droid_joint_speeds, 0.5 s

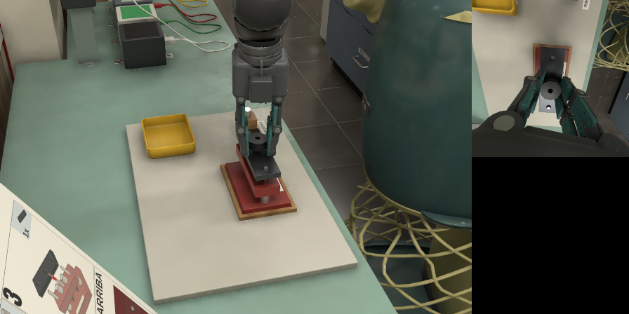R joints 124 -1 88 103 -58 -81 10, 447 293 116, 0 -1 -100, -100 -1 0, 30. Torso joints 423. Camera 491 1051 623, -1 -81 -58, -100 1 0

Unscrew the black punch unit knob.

[-0.30, -0.01, 0.25, 0.00, -0.24, -0.27, -1.89, 0.82, -0.001]
